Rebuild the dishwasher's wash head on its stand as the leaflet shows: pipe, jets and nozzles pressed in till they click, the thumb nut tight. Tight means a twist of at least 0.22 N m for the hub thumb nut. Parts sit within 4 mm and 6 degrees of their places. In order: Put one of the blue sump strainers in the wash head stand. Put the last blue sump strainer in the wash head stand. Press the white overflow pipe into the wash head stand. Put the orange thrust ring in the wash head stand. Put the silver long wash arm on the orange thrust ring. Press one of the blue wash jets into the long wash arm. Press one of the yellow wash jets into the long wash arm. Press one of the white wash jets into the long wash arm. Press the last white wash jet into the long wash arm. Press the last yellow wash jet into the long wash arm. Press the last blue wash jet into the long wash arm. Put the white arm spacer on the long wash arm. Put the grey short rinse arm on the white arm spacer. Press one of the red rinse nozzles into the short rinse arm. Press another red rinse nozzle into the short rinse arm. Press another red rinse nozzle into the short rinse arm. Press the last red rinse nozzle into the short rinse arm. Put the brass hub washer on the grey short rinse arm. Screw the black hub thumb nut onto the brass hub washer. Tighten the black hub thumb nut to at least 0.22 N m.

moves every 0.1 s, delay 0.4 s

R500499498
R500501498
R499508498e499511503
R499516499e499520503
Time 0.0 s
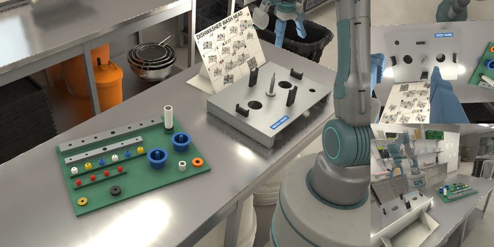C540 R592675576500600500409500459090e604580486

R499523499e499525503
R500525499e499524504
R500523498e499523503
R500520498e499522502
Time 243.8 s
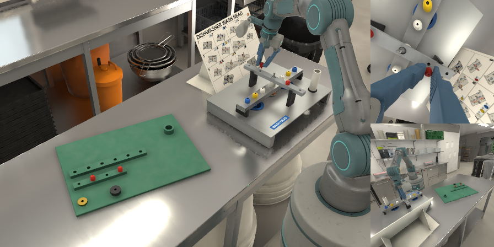C540 R583715607489599507416488552016e608618515

R500503498
R500502498500499500500
R499502497500492500500
R499502497500484500500
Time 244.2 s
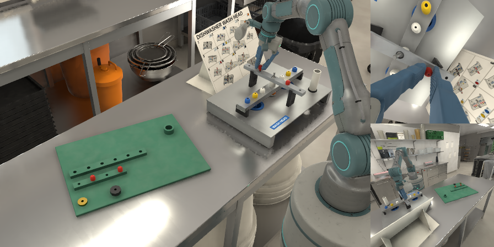C540 R582717606489599507416488552016e607617515

R499502497500481500500
R499501497500480500500
R499501497500480500500
R499501497500480500500
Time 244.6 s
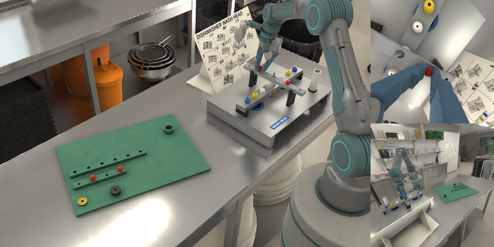C540 R582718605488599506412487545016e607617515

R500502497500480500500
R500502497500480500500
R500502497500480500500
R500503497500480500500
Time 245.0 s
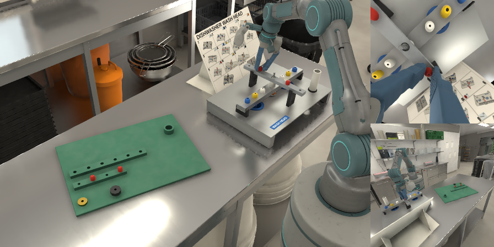C540 R582718605488599502402487518016e608619516

R500503497500480500500
R500503497500480500500
R500504497499480500500
R500504497500480500500
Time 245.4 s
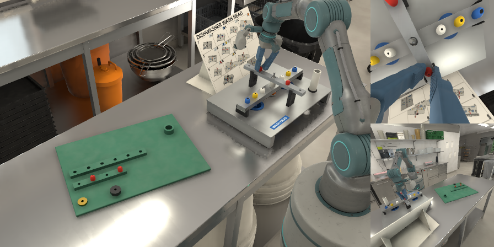C540 R582718604487599499401487489016e608620517

R500504497500480500500
R500503497500480501500
R500503498500480500500
R500503498500481500500
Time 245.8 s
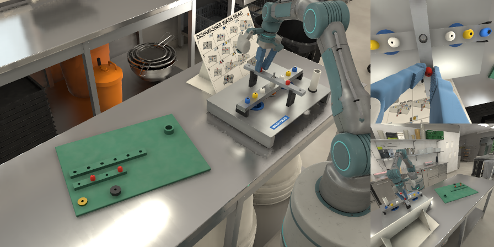C540 R582719603488599495407487464016e607622519

R500502498500488500500
R499500499
R499500499
hold
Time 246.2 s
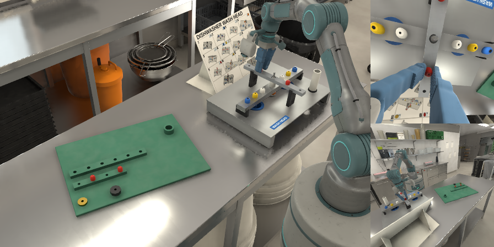C540 R583720603490599492424487437016e607624520

hold
R499498499
R499497499
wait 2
R499496499
R499495499
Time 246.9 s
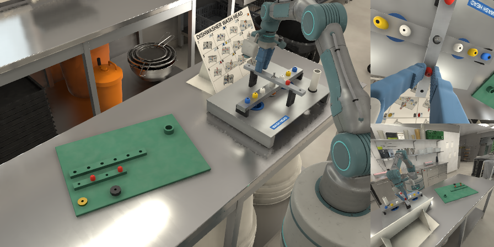C540 R583719603491599491428487432016e607624520

hold
hold
hold
R499500499
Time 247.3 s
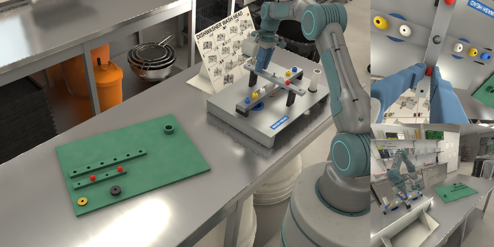C540 R583719603491599491428487432016e607624520

R499501499500500500514
R499501499500500500513
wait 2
R500497498
R499489497
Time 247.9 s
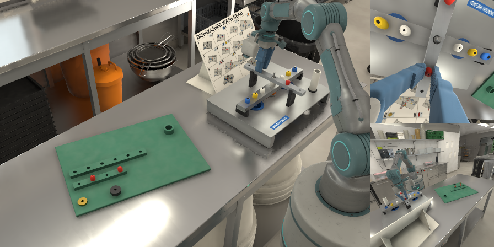C540 R583719603491599491428487432016e607624520

R497480496
R493475492501501500500
R486476487500504500500
R475481478500508500500
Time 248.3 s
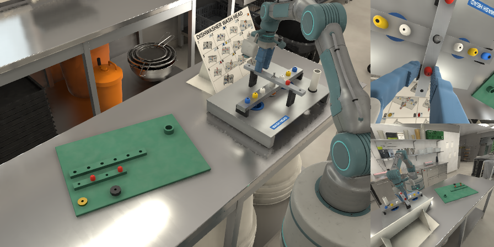C540 R582719603491599491428487432029e607624520

R465488471500511500500
R458494466500513500500
R456498464500514500500
R456502463500514500500
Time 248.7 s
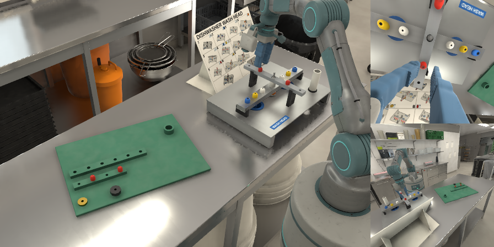C540 R580712601490599492427487432029e606619516

R457504463500514500500
R457506464500514500500
R457506465500514500500
R458508464500514500500
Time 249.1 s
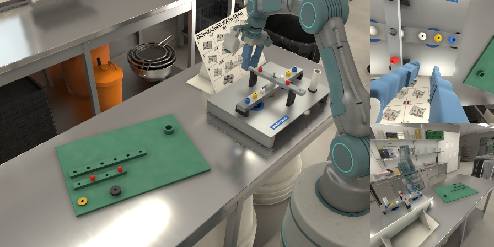C540 R563708587489599494415488448029e599611507

R458508464500514500500
R458509464500513501500
R458510465500513501500
R459511465500514500500
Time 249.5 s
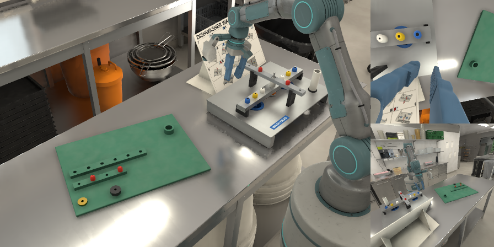C540 R544711572489599496406488467029e592607498

R458511465500514500500
R458511465500513501500
R459511465500513501500
R460511465500514501500
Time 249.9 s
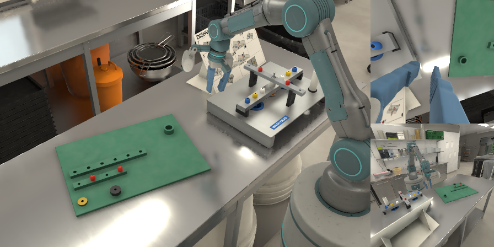C540 R525715557489599499402489487029e583606491

R459511466500514501500
R459511466500514500500
R460512465500513500500
R460512465500513501500
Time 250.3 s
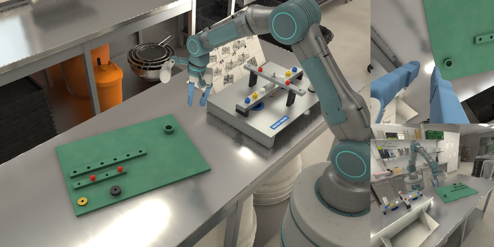C540 R507721543489599501401489507029e574608486

R460512466500514501500
R459512466500514501500
R459513466500513501500
R460513465500513501500
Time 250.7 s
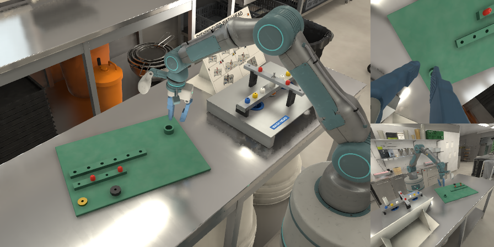C540 R491726530490599503404490526029e563613480

R460513465500514500500
R459512466500514500500
R460512466500513501500
R465510470500511501500
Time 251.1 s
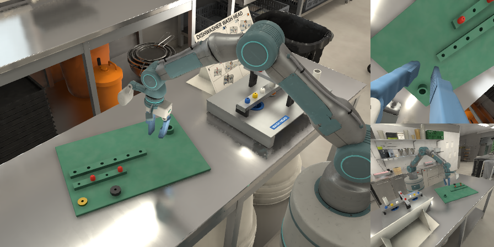C540 R470732514491599505412489547029e551621474

R472508475500509501500
R481505483500507501500
R490502490500504501500
R496499495
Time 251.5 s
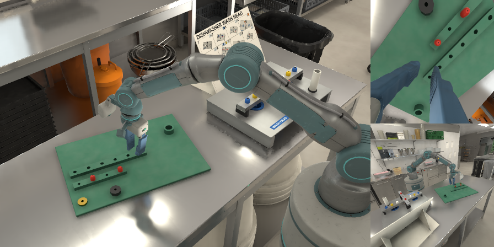C540 R452738499493600507424490564029e539634467

hold
hold
hold
hold
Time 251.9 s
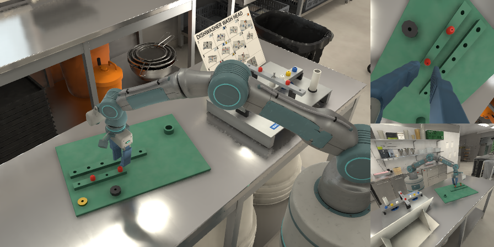C540 R443742492493599507431490572029e533643463

hold
R503498501
hold
R503498500
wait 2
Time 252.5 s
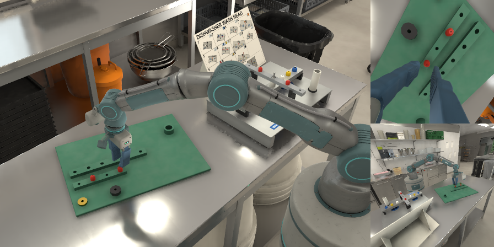C540 R442741491493599507431490571029e533643463

R499507497
R498516495
R498520495
R500517497
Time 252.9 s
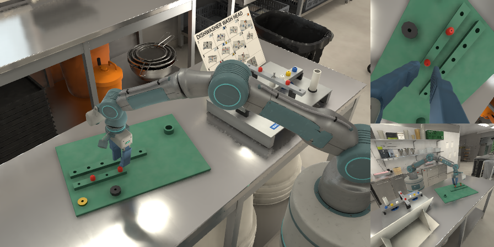C540 R443741492493599507431490571029e534643463

R502512498
R504509498
R503504499
hold
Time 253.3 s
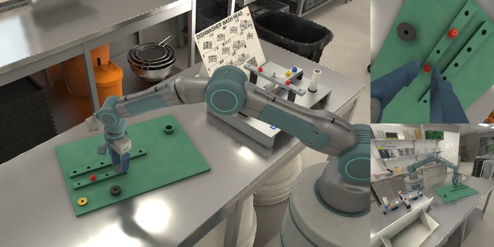C540 R441748490493599507431490571029e532647463

hold
R502498499500500500471
hold
hold
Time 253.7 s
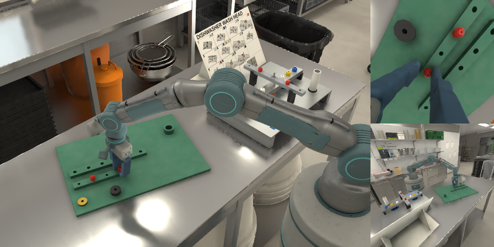C540 R442752490493599507431490571029e531649463

hold
hold
hold
R501497500
R501493500
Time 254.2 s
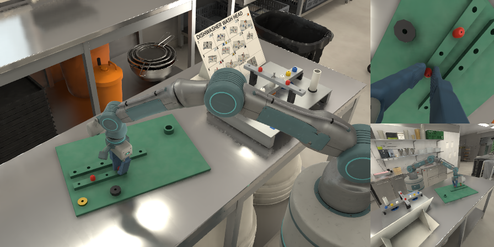C540 R442752490493599507431490571016e531649462

R502488499
R502485499
R502486499
R502491500
hold
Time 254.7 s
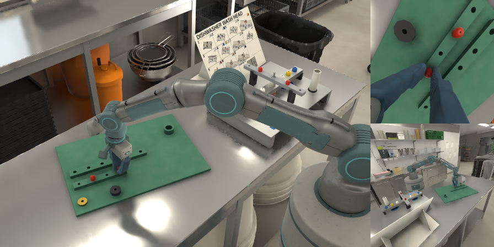C540 R442752490493599507431490571016e531649462

hold
hold
R509495506
R517491515
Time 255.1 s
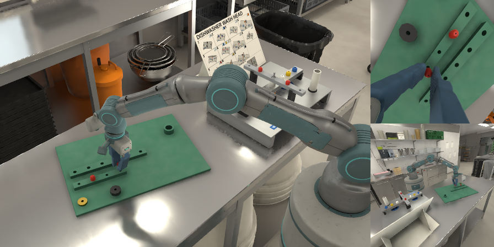C540 R442746490493599507431490571016e532646462

R527487525500499500500
R533485531500498500500
R537484534500498500500
R538484535500498500500
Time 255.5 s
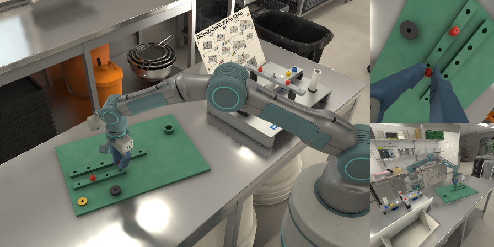C540 R444746492493599508431490571016e533645463

R539484536500498500500
R539484537501498499500
R538484537501498499500
R538485536500498500500
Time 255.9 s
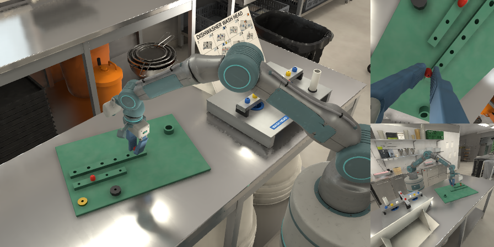C540 R458740505492599507429489570016e541633469

R539485536500498500500
R539485536
R539486536501498500500
R538486537
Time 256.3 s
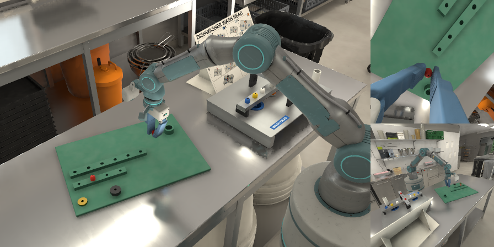C540 R472735519492599508427489567016e551623476

R539486537500498499500
R539486537500498499500
R539487536500498500500
R539487536501498500500
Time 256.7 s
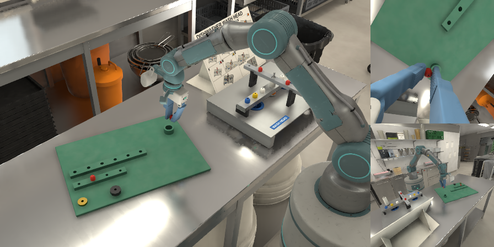C540 R488729535491599507425488565016e561616482

R539487537501498500500
R539488537500498500500
R539488537500498500500
R539488537
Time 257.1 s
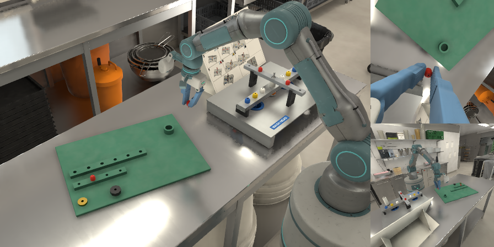C540 R506723553490599507423488563016e570612489

R539488537501498500500
R539489537501498500500
R539490537501498500500
R539491537500498500500
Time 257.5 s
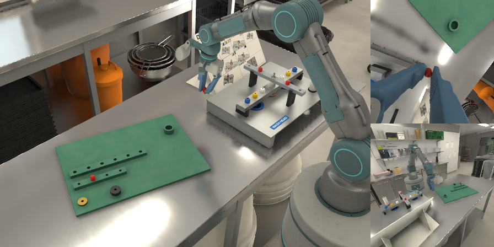C540 R522719569490599507421488560016e579611495

R539492537500498500500
R539492537501498500500
R539493537501498500500
R539495537
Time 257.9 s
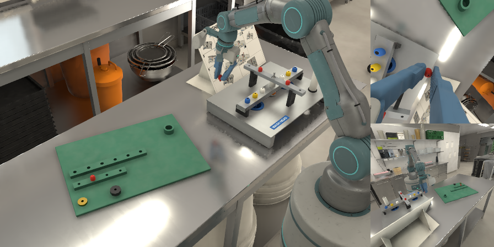C540 R537715583489599507419487558016e587612502

R538497537500498500500
R537499536501498500500
R532502530501498500500
R526504524
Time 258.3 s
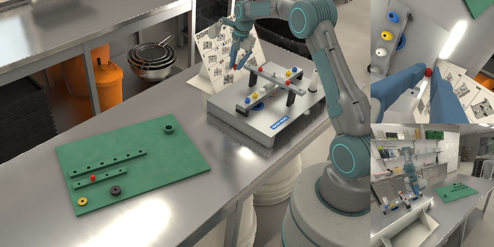C540 R556712601489599507417487555016e594617510

R517505515
R509503508
R503500502
hold
